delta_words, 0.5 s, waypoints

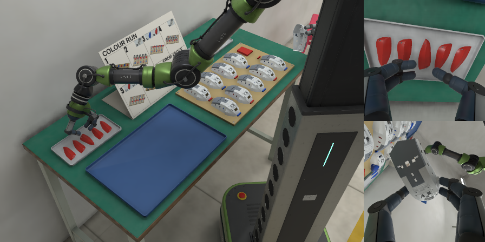R 535 872 1438, -90 -15 -42, 39 -70 -60, 54, tips 0 -36 145, 12 36 146, -12 36 146. L -374 1015 962, -2 100 -3, -63 -4 -78, 28, tips 0 23 129, 12 -22 130, -12 -23 130. Base. Camera 1050, 0 70 71, 100 0 0

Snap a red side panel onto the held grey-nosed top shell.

R right 0 ccw 1 close 15t500520496i500482497m500483497 L right 2 down 38 near 1 tipaway 0 close 1t500499500i500501500m500501500 B500500499
